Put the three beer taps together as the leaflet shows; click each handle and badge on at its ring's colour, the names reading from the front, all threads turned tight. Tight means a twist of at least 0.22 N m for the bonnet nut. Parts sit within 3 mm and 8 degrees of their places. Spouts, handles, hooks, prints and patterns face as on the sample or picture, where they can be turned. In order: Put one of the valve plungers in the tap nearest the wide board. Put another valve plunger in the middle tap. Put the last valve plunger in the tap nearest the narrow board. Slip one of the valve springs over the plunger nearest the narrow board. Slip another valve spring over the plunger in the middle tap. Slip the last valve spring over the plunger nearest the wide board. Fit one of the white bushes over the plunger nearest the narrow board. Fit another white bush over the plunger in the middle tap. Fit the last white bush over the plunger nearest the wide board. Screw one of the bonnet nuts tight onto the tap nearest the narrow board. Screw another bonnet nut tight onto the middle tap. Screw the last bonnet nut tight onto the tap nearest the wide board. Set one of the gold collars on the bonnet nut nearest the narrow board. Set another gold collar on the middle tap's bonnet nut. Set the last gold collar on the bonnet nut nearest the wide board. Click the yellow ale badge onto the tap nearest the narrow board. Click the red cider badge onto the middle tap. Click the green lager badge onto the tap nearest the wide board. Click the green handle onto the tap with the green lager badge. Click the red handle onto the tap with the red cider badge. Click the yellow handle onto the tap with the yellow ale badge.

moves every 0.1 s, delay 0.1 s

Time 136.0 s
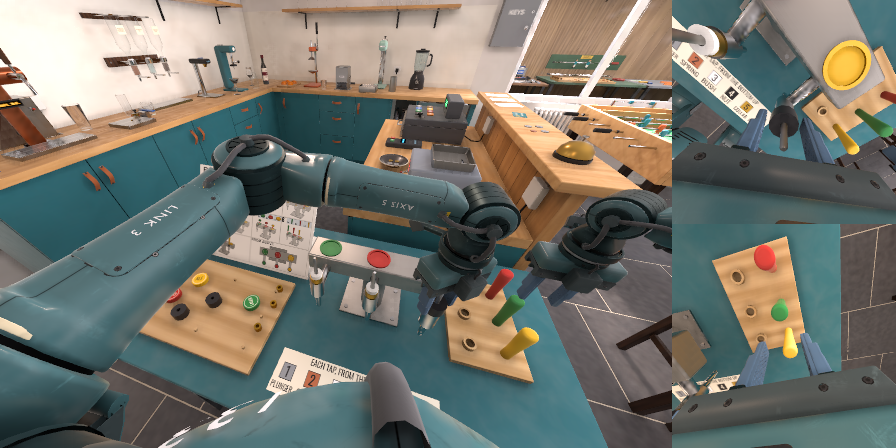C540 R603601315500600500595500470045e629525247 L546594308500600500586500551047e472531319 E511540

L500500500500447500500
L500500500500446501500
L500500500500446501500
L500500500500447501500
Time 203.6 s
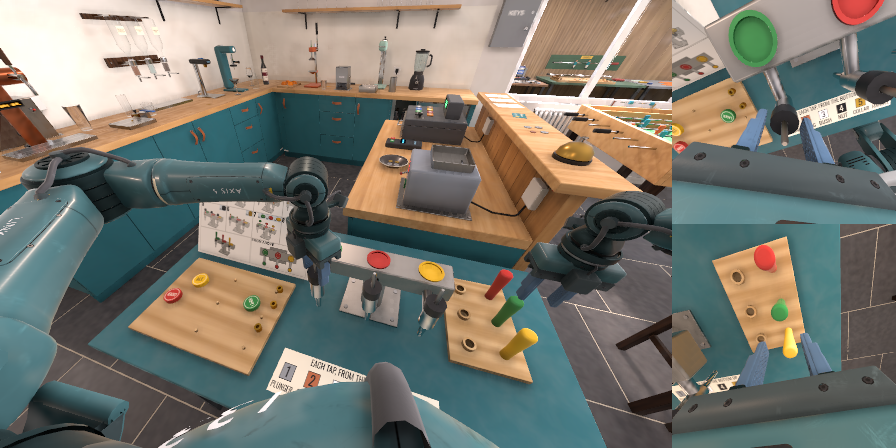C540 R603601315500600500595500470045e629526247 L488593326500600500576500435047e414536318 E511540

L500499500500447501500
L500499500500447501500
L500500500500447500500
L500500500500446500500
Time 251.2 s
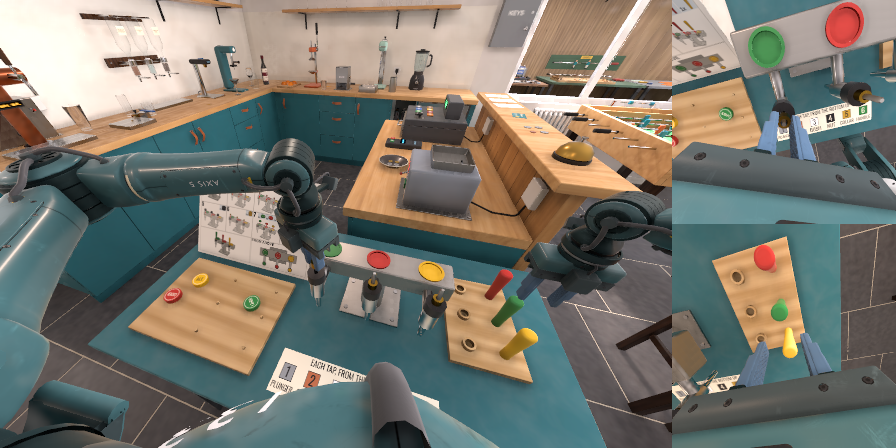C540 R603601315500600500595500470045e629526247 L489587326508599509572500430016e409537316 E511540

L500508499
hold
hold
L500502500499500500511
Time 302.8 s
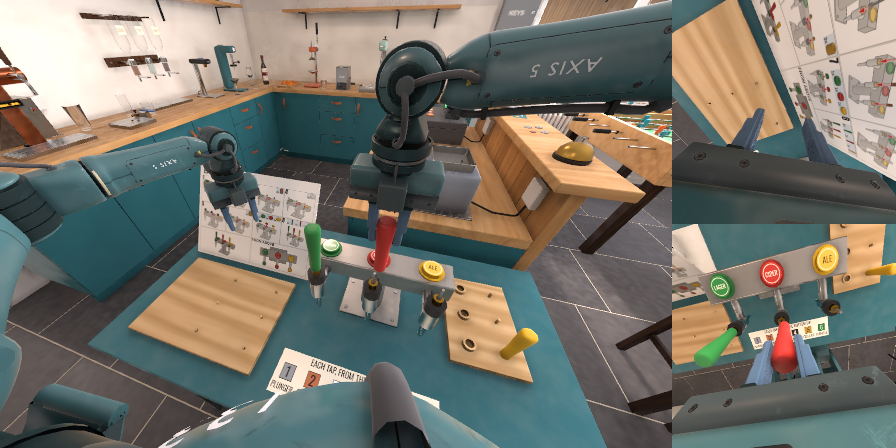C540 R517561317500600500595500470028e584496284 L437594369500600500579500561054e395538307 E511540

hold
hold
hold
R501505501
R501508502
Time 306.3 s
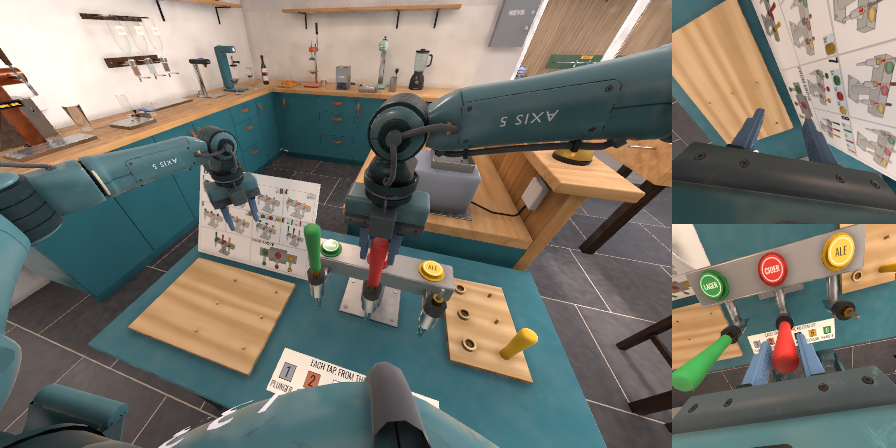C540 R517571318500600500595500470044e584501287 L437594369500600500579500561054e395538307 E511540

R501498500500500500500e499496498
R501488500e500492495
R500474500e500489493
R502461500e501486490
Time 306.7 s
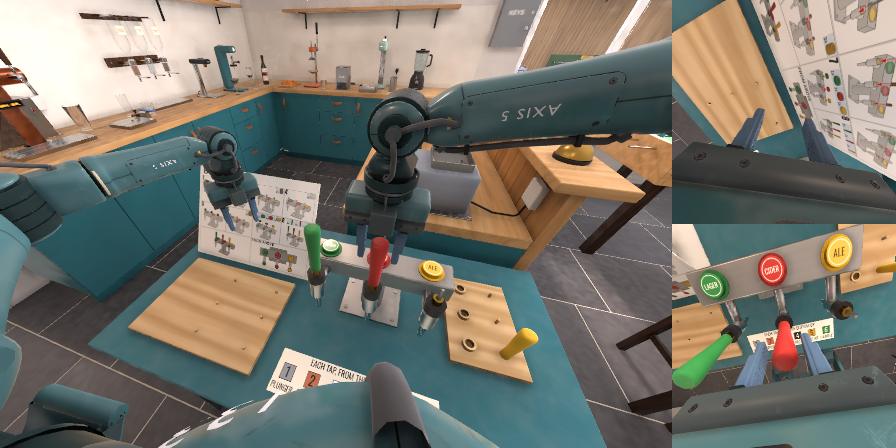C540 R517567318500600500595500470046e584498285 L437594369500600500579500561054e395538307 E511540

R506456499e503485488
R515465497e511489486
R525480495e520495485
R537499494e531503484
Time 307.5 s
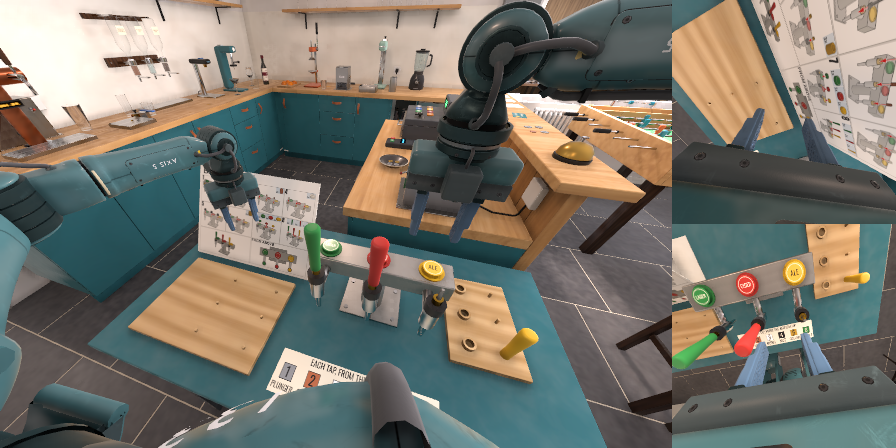C540 R541557314500600500595500470046e605499270 L437594369500600500579500561054e395538307 E511540

R548527492
R548526492
R547526492
R548527491e526521469
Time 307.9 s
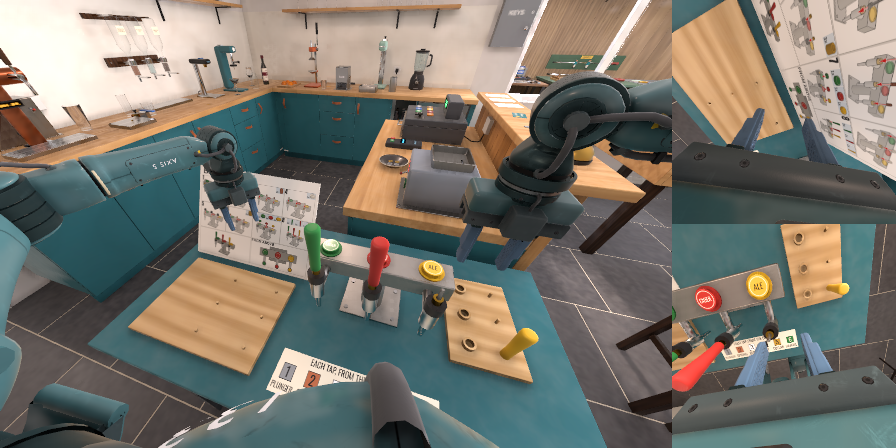C540 R561568310500600500595500470046e620509259 L437594369500600500579500561054e395538307 E511540

R548526492
R547526492
R545529492500500500500
R542533493
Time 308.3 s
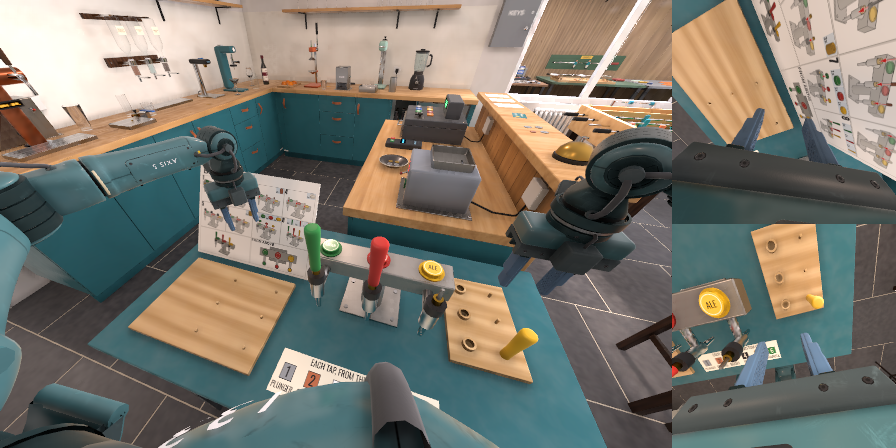C540 R582580306500600500595500470046e629519245 L437594369500600500579500561054e395538307 E511540

R537538494
R529544496
R521548497
R512543499
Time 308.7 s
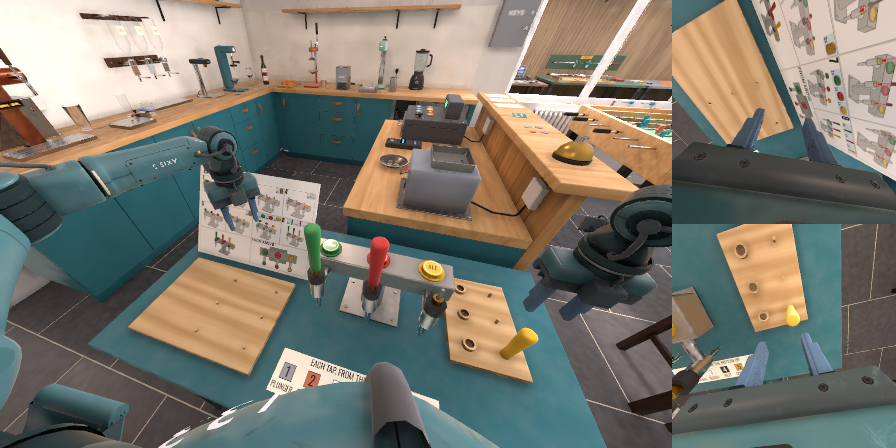C540 R597598304500600499595500470046e632528239 L437594369500600500579500561054e395538307 E511540

R505533500
R501518500
hold
hold
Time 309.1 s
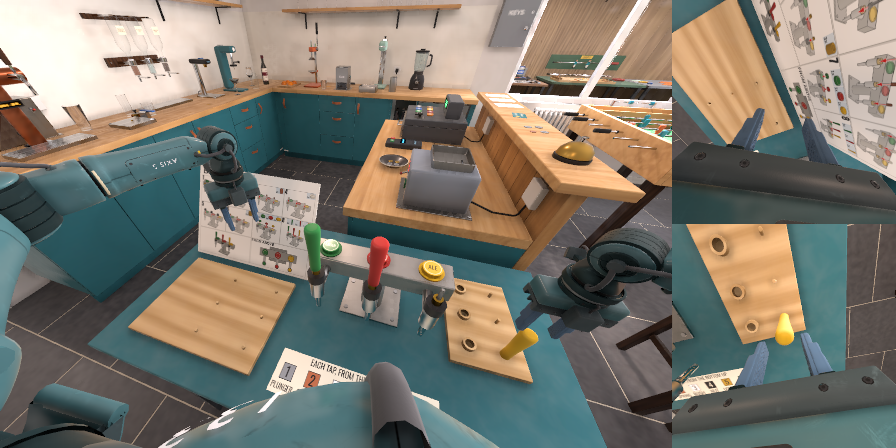C540 R599610303500600500595500470046e632530240 L437594369500600500579500561054e395538307 E511540

hold
hold
R501509500
R501520500
R501527500
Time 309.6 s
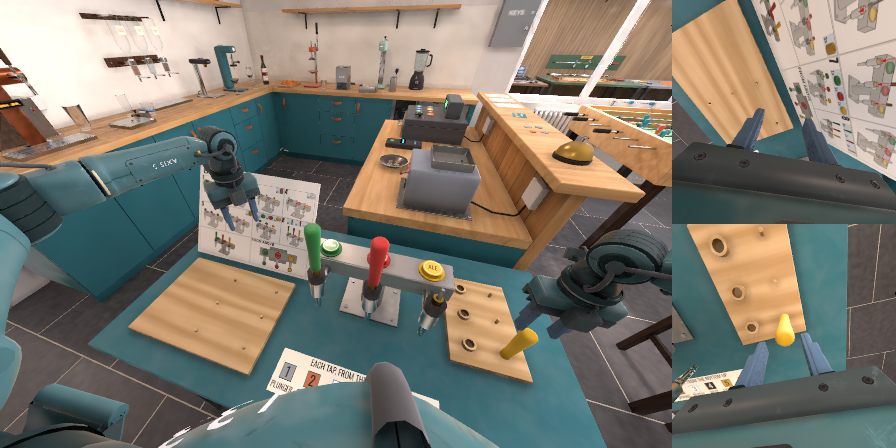C540 R600612303500600500595499470046e632531241 L437594369500600500579500561054e395538307 E511540

R501528500
R500523500
R500517500e500511502 Le501500500
R500509500
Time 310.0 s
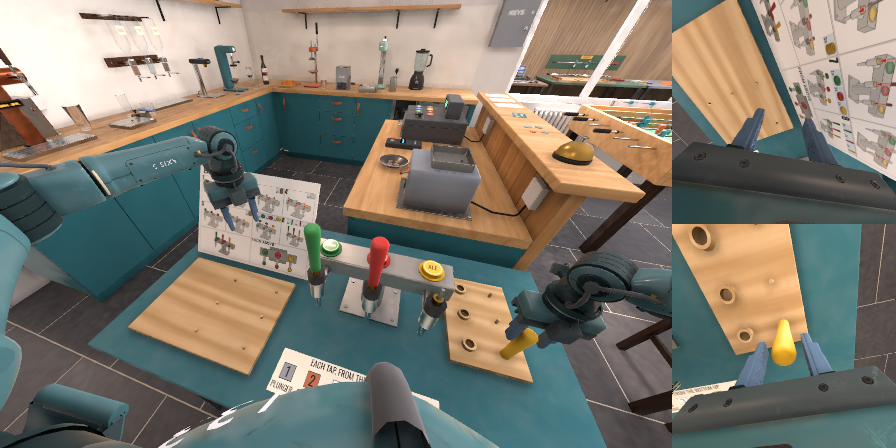C540 R600623303500600499595499470046e631535244 L437594369500600500579500561054e395538307 E511540

hold
hold
R500500500500500501460
R500500500500500501460
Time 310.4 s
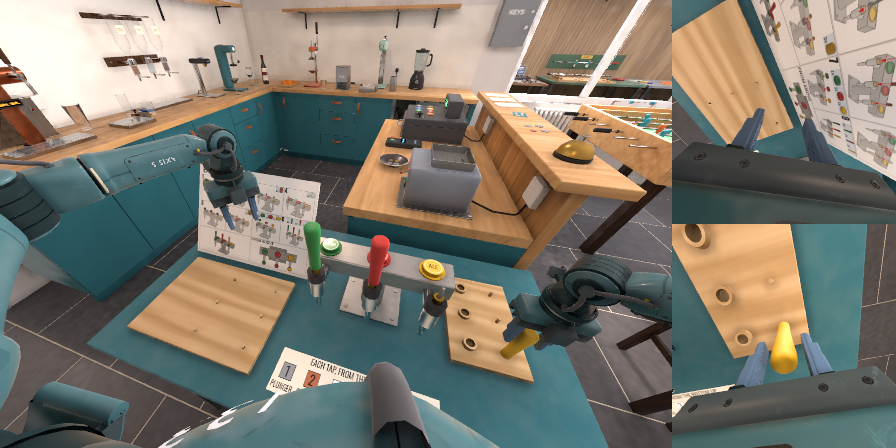C540 R600623303500600500595500470046e631535243 L437593369500600500579500561054e395537307 E511540

R500500500500500500460
R500500500500500500467
hold
hold
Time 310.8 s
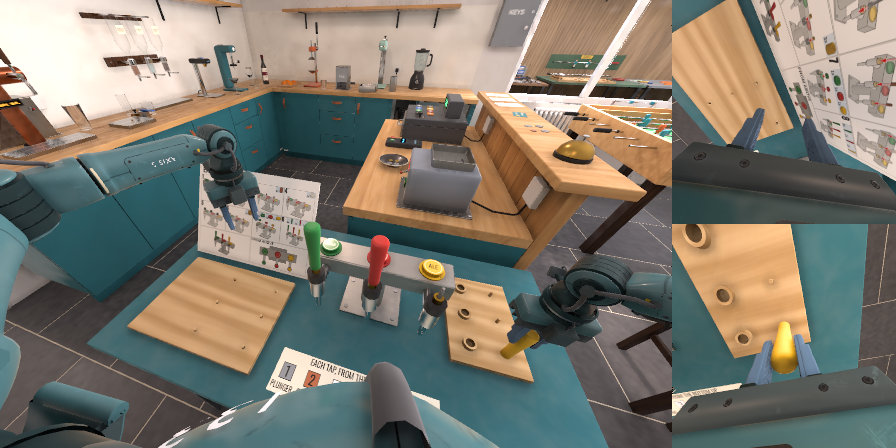C540 R600623303500600500595500470028e631535243 L437593369500600500579500561054e395537307 E511540

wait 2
R500489500
R500477500
R498464500
R496455500
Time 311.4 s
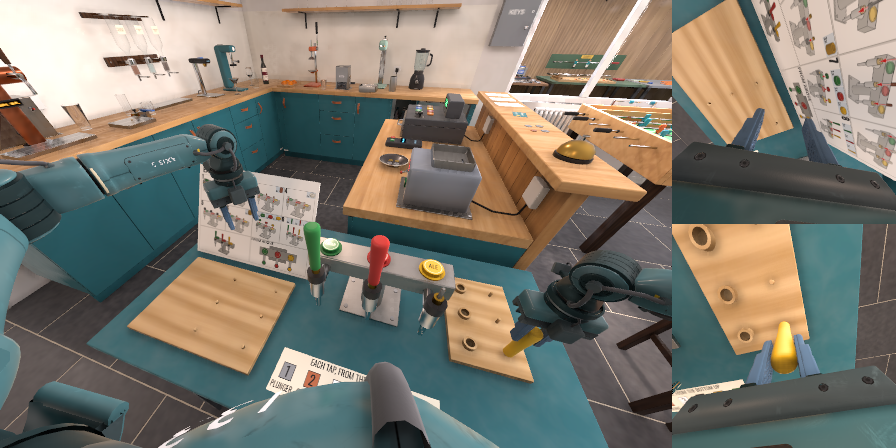C540 R600617303500600500595500470028e632533240 L437593369500600500579500561054e395537307 E511540

R492451501
R486452501
R480454501500500499500e497484507
R476457502e496481511
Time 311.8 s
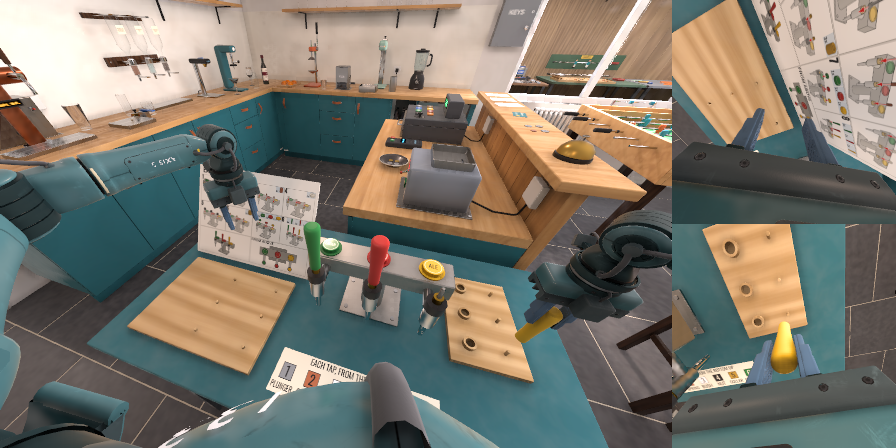C540 R595596304500600500595500470028e632528239 L437593369500600500579500561054e395537307 E511540

R471460503
R467462503
R463465503
R461469503
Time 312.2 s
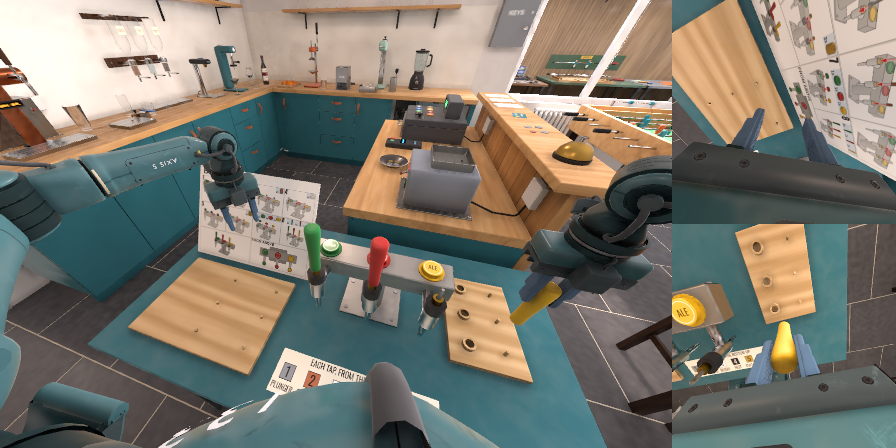C540 R582580305500600500595500470028e628521247 L437594369500600500579500561054e395537307 E511540

R459471504
R458473504e480476528
R457474504
R457475504500500500500
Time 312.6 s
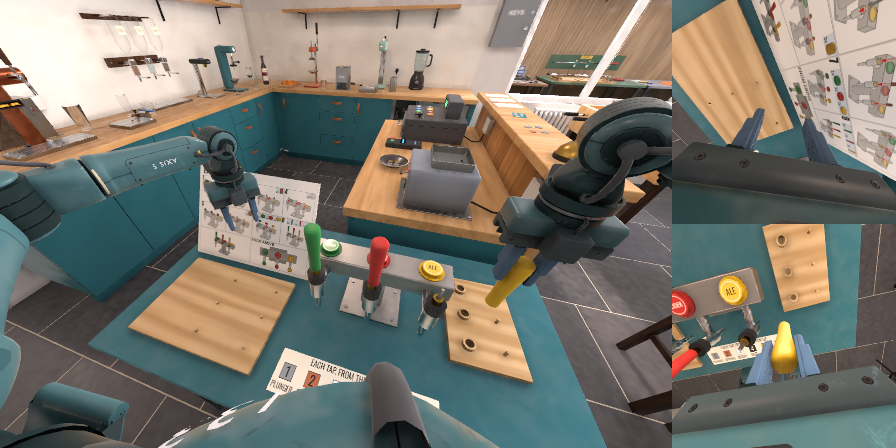C540 R564567306500600500595500470028e620511259 L437594369500600500579500561054e395537307 E511540

R460480504
R465486504
R477496502
R488504501
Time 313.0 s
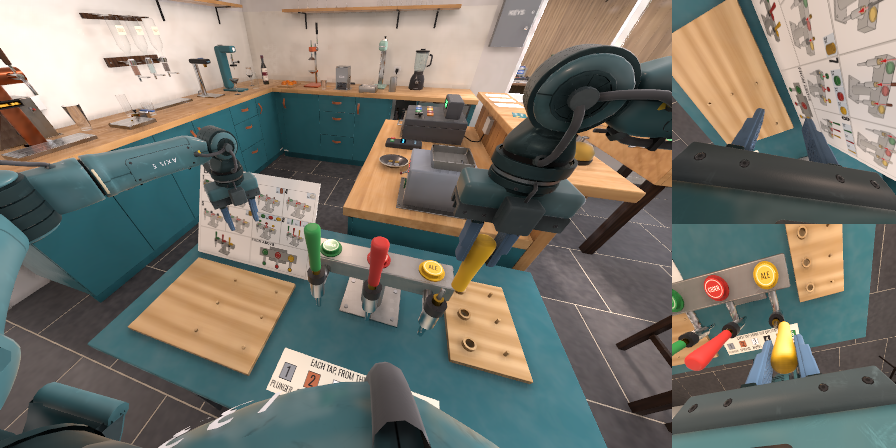C540 R547560308500600500595500470028e611506269 L437594369500600500579500561054e395537307 E511540

R496506500
hold
hold
hold
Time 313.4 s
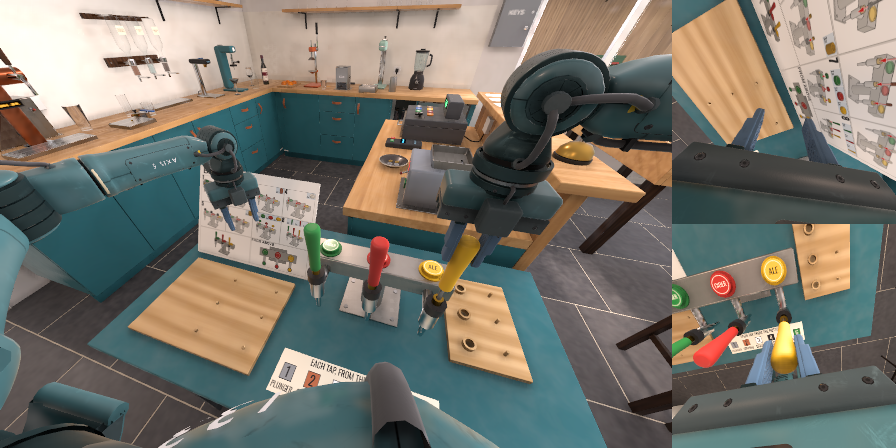C540 R546561308500600500595500470028e611506270 L437594369500600500579500561054e395537307 E511540

R500503501
R501507502e499500501
R501508502
R501506501
R500506500
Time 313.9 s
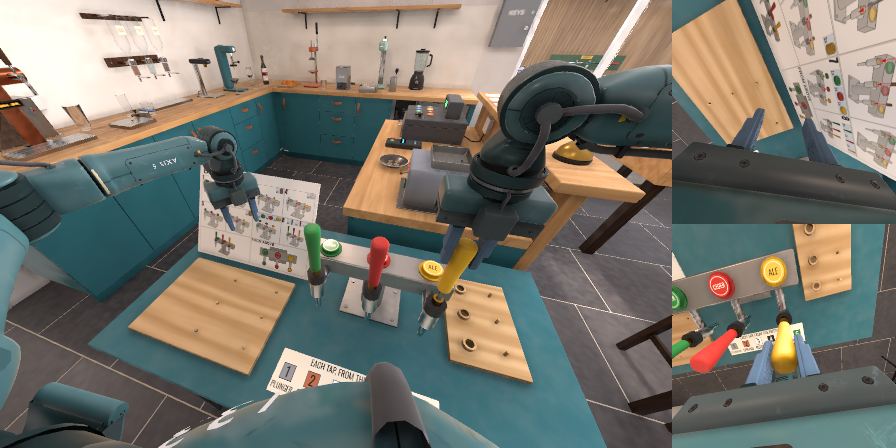C540 R546564309500600500595500470028e611507270 L437594369500600500579500561054e395537307 E511540

R500506500
R500504500
hold
R500500500
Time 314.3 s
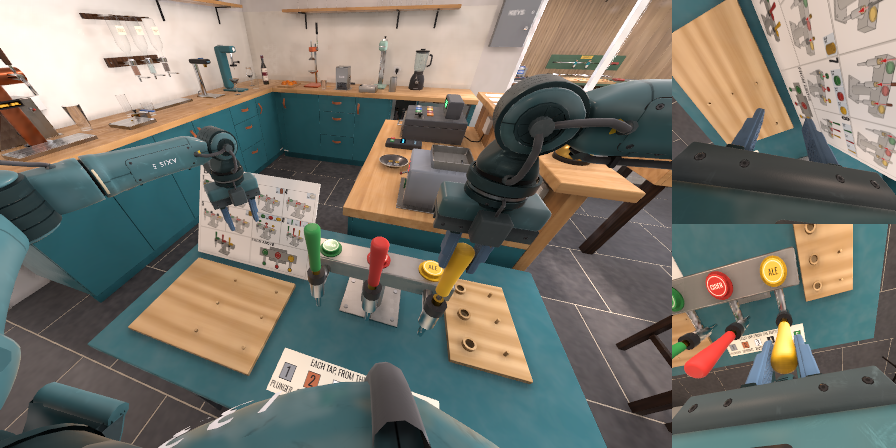C540 R546566309500600500595500470028e611507271 L437594369500600500579500561054e395537307 E511540

hold
R500501500
R500507500
R500514500
R500514500
R500512500
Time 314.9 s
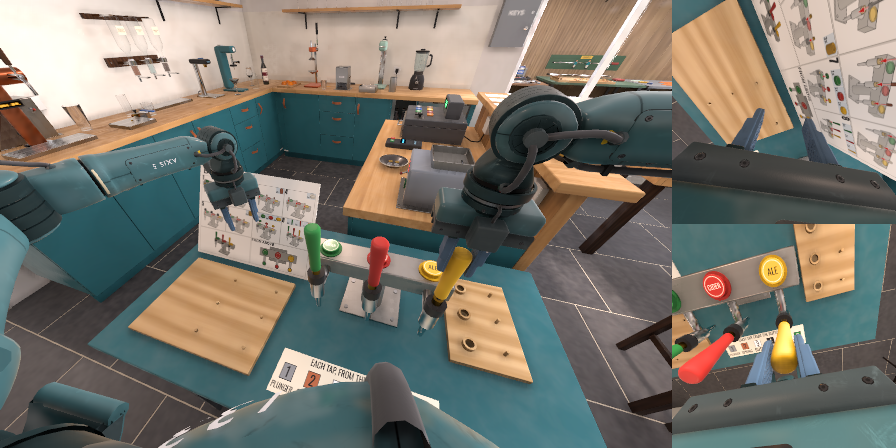C540 R546570309500600500595500470028e611510272 L437594369500600500579500561054e395537307 E511540

R500510500
R500514500
R500518500
R500522500
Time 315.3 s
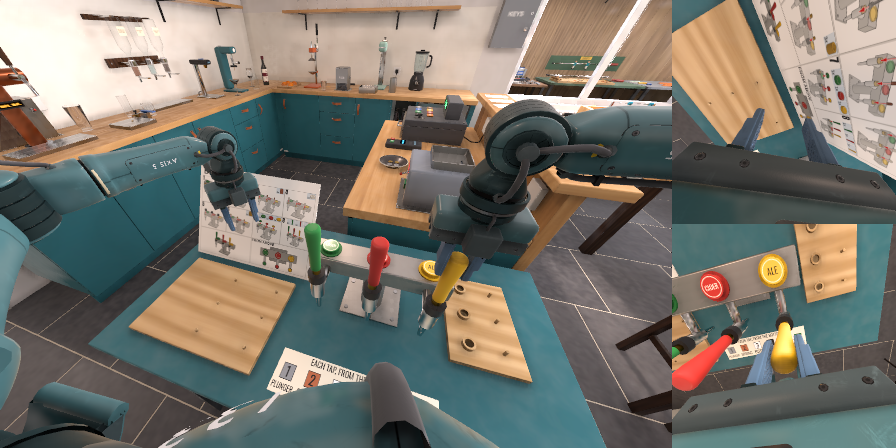C540 R546571310500600501595500470028e611510272 L437594369500600500579500561054e395537307 E511540

R500522499
hold
hold
hold
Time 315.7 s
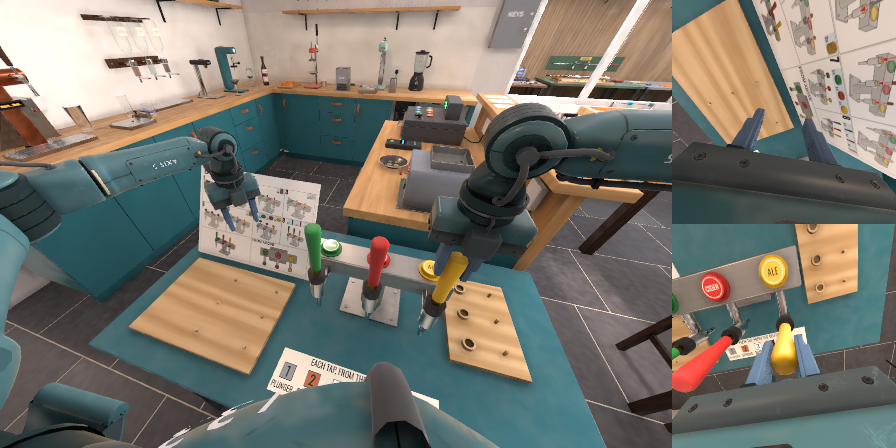C540 R546572310500600502595501470028e612510272 L437594369500600500579500561054e395537307 E511540

R500515499
R500509499e499500501
R500503499
R500499499
R500497500
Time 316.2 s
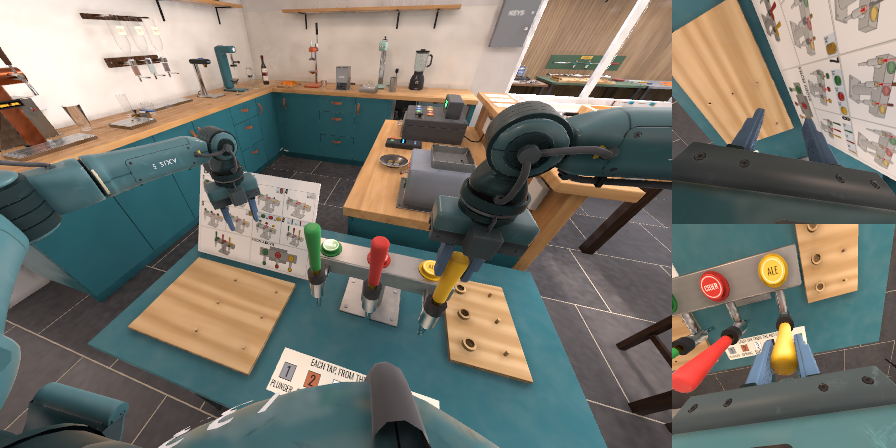C540 R546571309500600501595501470028e611509271 L437594369500600500579500561054e395537307 E511540

hold
hold
hold
R500497500500499500512
hold
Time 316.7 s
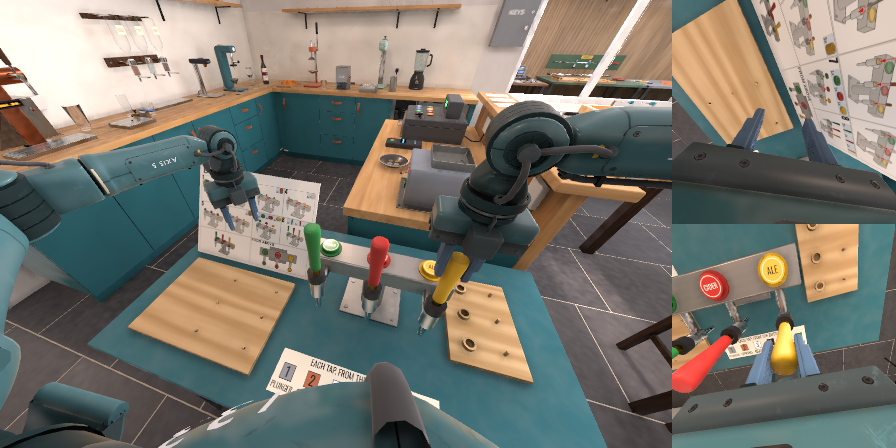C540 R546571309499600500595501470029e611510271 L437593369500600500579500561054e395537307 E511540

R500499499499500499500
hold
R500499500
R501489500
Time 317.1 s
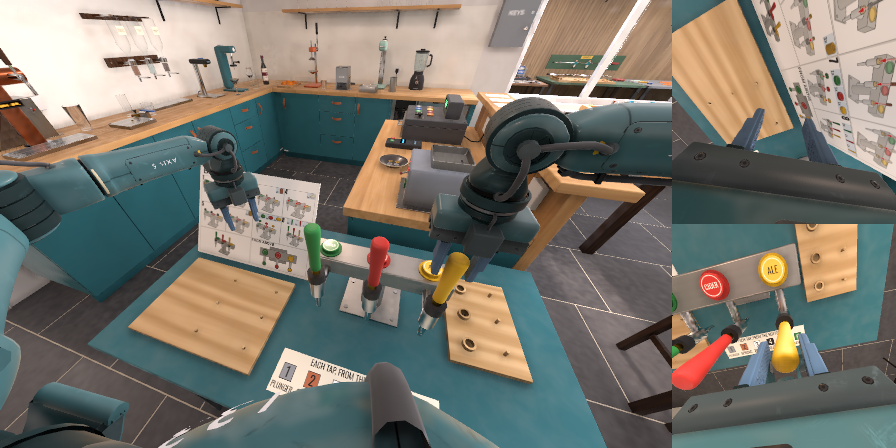C540 R546571309500600500595500470040e611509272 L437594369500600500579500561054e395537307 E511540

R501478500
R501470500
R503467498
R512469493e507489484
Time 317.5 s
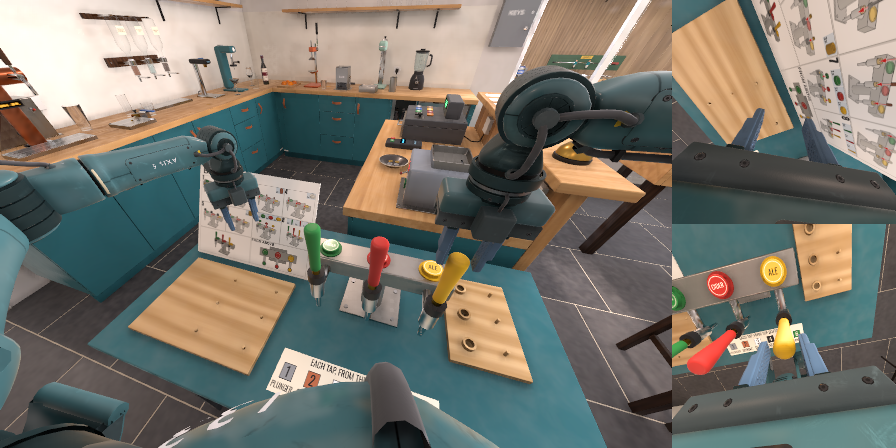C540 R546562309500600500595500470040e611506270 L437594369500600500579500561054e395537307 E511540

R523473487500500500510e514493476
R533478482e521500469
R538483480
R534488482
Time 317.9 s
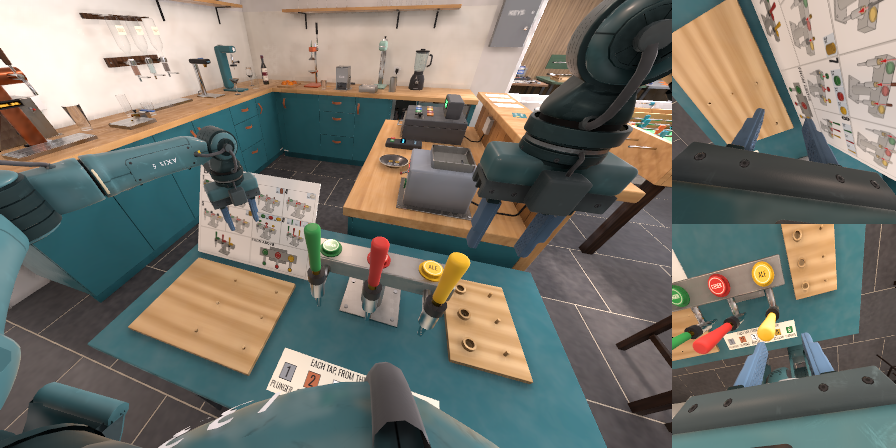C540 R557549303500600500595500470050e619505257 L437594369500600500579500561054e395537307 E511540

R526491486
R513495493
R504498498
hold
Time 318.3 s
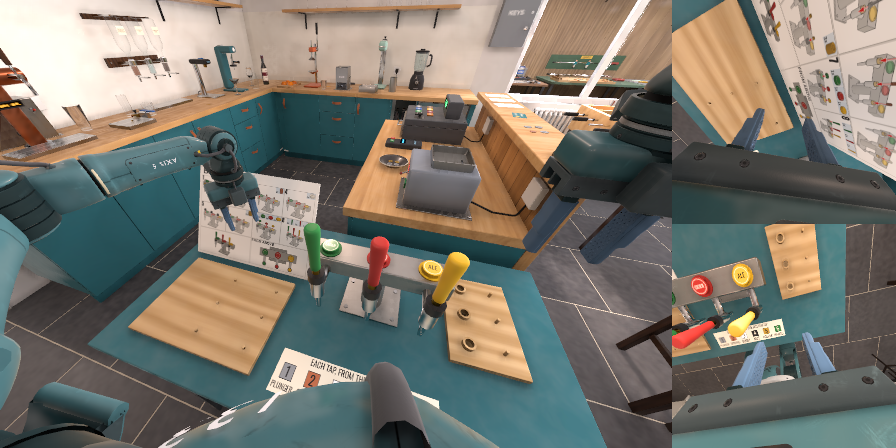C540 R566546298500600500595500470050e623507251 L437594369500600500579500561054e395537307 E511540

hold
hold
hold
hold
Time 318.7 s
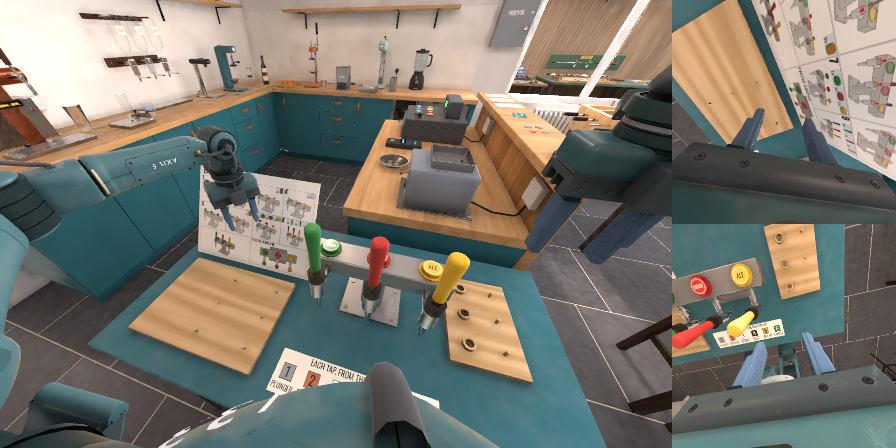C540 R566546298500600500595500470050e623507251 L437594369500600500579500561054e395537307 E511540

hold
hold
hold
hold
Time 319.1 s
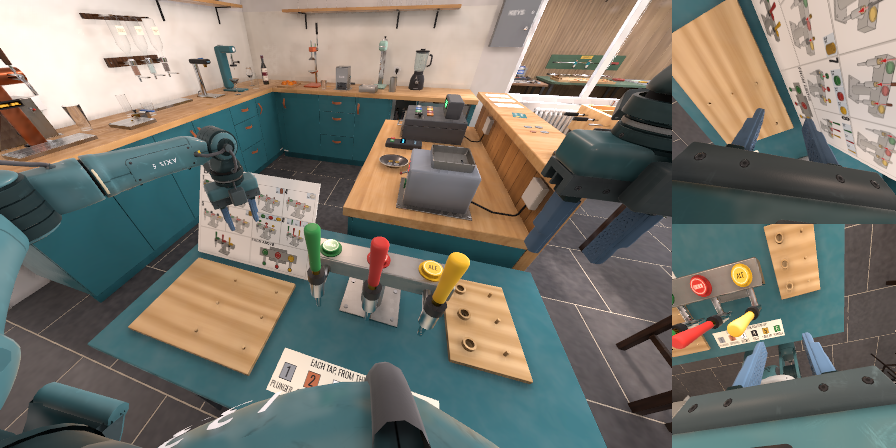C540 R566546298500600500595500470050e623507251 L437594369500600500579500561054e395537307 E511540

done
